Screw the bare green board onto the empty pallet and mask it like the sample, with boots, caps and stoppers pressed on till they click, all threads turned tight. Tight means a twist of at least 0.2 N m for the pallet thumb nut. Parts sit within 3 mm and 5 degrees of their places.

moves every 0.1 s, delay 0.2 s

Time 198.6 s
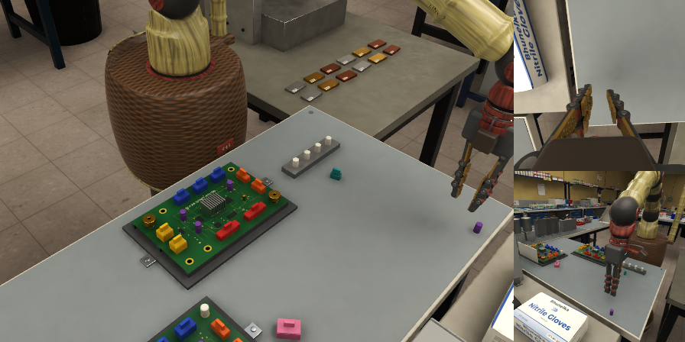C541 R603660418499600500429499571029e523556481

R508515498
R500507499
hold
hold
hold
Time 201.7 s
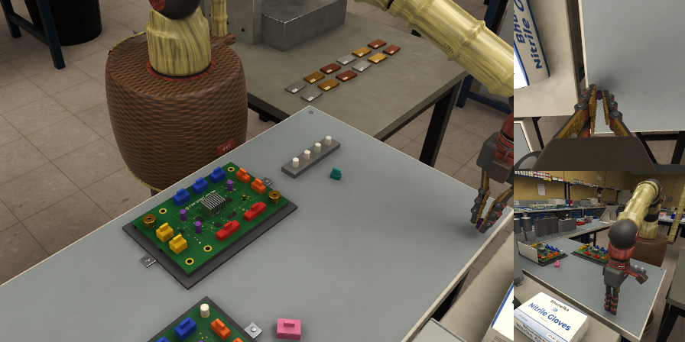C541 R611672416500600500429500571011e530572478

R455468506
R443481508
R435491509
R432497510
R432498510
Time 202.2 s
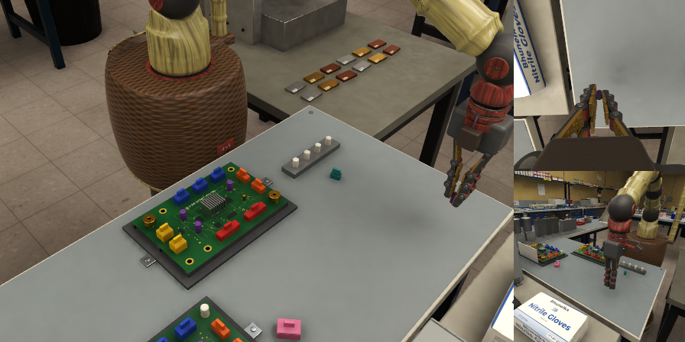C541 R591658419501600500429501571011e518550482

R432498510
R431499509
R431498509
R432498510
R432498510
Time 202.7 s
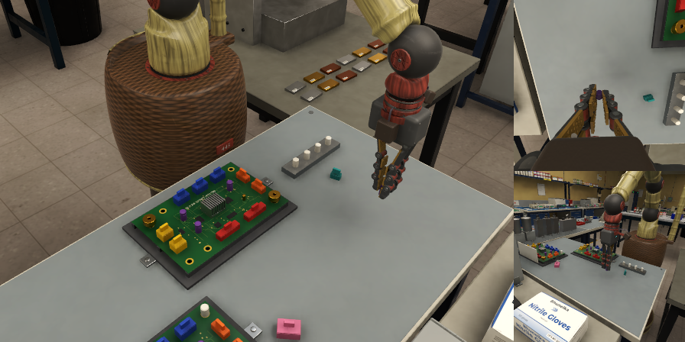C541 R557658424501600500429501571011e498531488

R432499509
R432499509
R432499509
R433500509
R434502509
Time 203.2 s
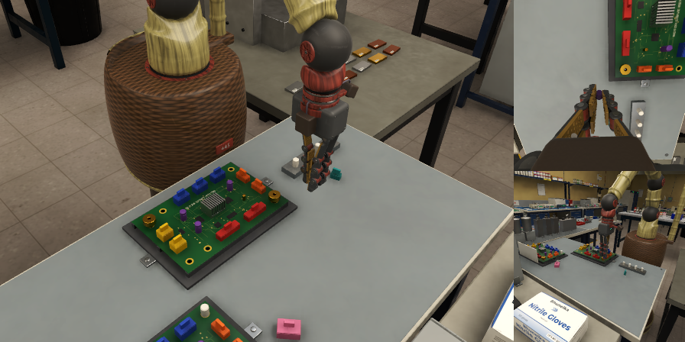C541 R523658429501600500429501571011e479521494

R443508508
R454514506
R470517504
R484514502
R494508501
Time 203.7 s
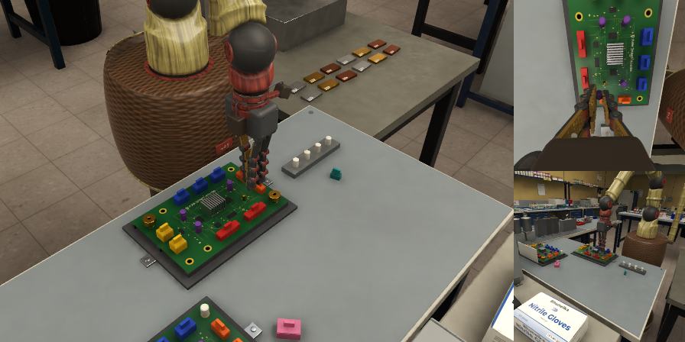C541 R494662432501600500429500571011e466517498

hold
hold
hold
hold
R500498501
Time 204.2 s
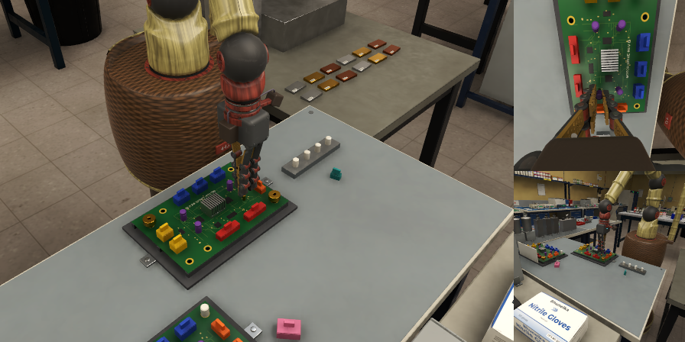C541 R492666432500600500429500571011e465518496

R501498501
hold
hold
R500499502
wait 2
R499499501
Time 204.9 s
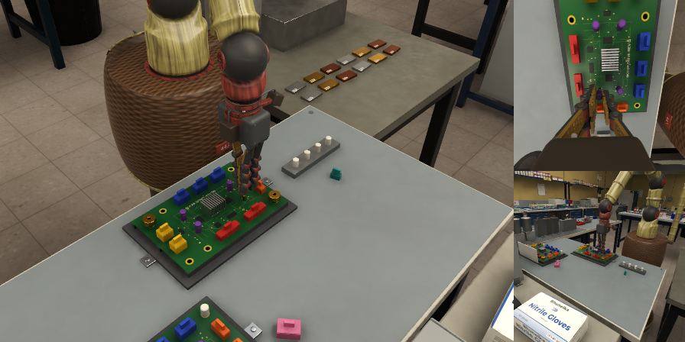C541 R492665433500600500429500571011e465518496

R499501501
R499503502
R500504501
R500504501
R500504501
R499504501
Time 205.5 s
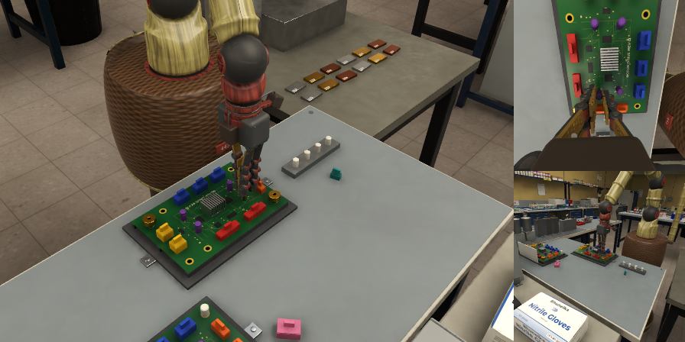C541 R492667433500600500429500571011e466518496

R499506501
R500508501
R500505501
R500503502
R500503502
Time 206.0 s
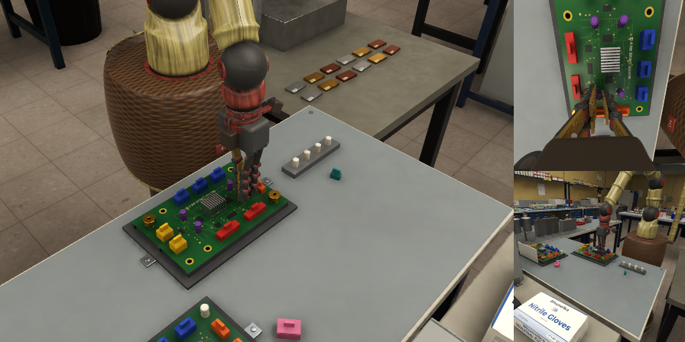C541 R492670433500600500429500571011e467520494

R500505502
R500508501
R500510501
R500512502
R500513502
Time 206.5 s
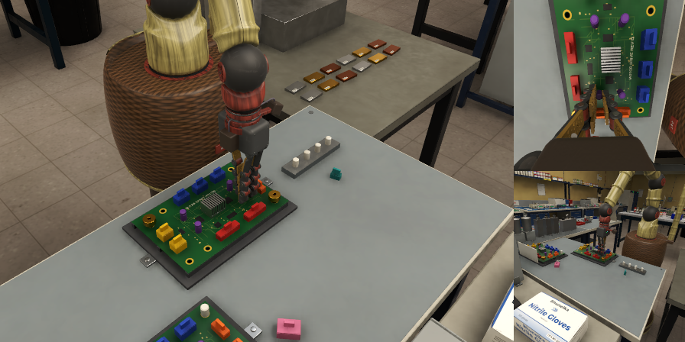C541 R492671433500600500429500571011e467520493

R500512501
hold
hold
R500505501
R500500501500500500510
